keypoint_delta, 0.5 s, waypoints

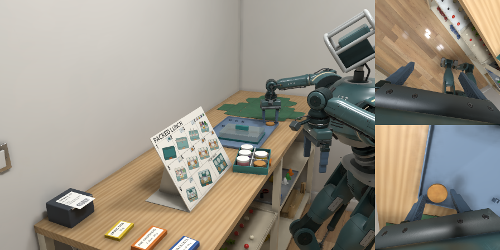R 454 718 2055, 1 100 2, -100 1 -1, 61. L 394 531 1107, 0 100 0, -10 0 99, 110. Base. Camera 751, -1 34 94, 100 3 0

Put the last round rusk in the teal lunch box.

R500510499487500501511500501 L500500500 B500500500
